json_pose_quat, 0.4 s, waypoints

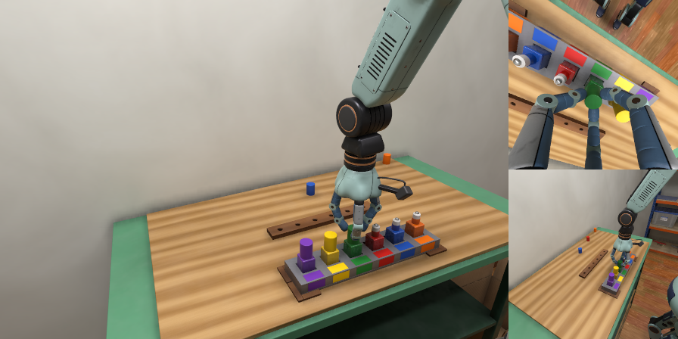R 373 29 956, 1 -1 -100, -1 100 -1, 24, tips 0 -20 147, 18 10 147, -17 11 147. Base. Camera -115 401 1376, 87 -27 -42, -33 -94 -6
{"arm": {"position": [0.373, 0.029, 0.956], "rotation": [0.003, -0.003, 1.000, -0.004], "gripper": 0.024, "thumb": [0.000, -0.020, 0.147], "index": [0.018, 0.010, 0.147], "middle": [-0.017, 0.011, 0.147]}, "base": [0.000, 0.000, 0.000]}

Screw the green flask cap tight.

{"arm": {"position": [0.372, 0.029, 0.955], "rotation": [0.003, 0.418, 0.908, 0.000], "gripper": 0.005, "thumb": [0.000, 0.000, 0.135], "index": [-0.008, -0.005, 0.130], "middle": [0.010, -0.006, 0.129]}}
